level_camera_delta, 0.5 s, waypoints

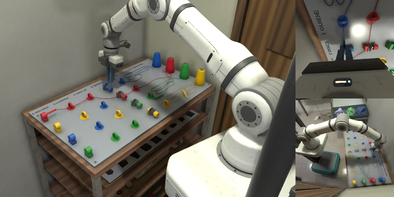R -152 600 1068, -6 100 -6, 74 0 -67, 6. Base. Camera 649, 1 55 84, 100 -2 0

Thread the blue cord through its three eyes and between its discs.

R459517451499500501494 B500500500
